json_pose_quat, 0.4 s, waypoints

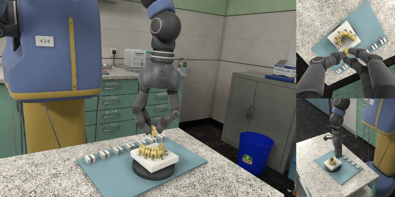R 656 186 972, 0 -4 -100, -54 -84 3, 1, tips 0 -13 175, 15 18 178, -15 3 176. Base. Camera 1118 -103 1201, -84 47 -27, 48 88 6
{"arm": {"position": [0.656, 0.186, 0.972], "rotation": [0.018, 0.960, -0.279, 0.007], "gripper": 0.001, "thumb": [0.000, -0.013, 0.175], "index": [0.015, 0.018, 0.178], "middle": [-0.015, 0.003, 0.176]}, "base": [0.000, 0.000, 0.000]}

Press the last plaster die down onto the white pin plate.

{"arm": {"position": [0.667, 0.197, 0.970], "rotation": [0.018, 0.980, -0.195, 0.013], "gripper": 0.000, "thumb": [0.000, -0.008, 0.173], "index": [0.015, 0.010, 0.175]}, "base": [0.000, 0.000, 0.001]}
